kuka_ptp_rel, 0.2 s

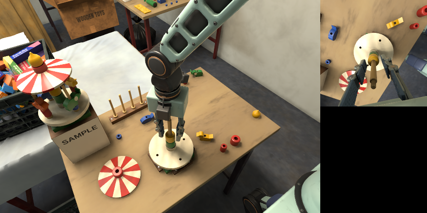R joints -18 22 4 121 -2 37 -107, 408 148 132, 0 0 -100, -76 -65 0, 44. Torso joints 356. Base. Camera 105 330 656, 59 -31 -75, -53 -85 -7

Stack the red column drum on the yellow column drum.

PTP_REL {A1 0.05, A2 -0.43, A3 0.05, A4 -0.09, A5 0.04, A6 0.52, A7 -0.03}
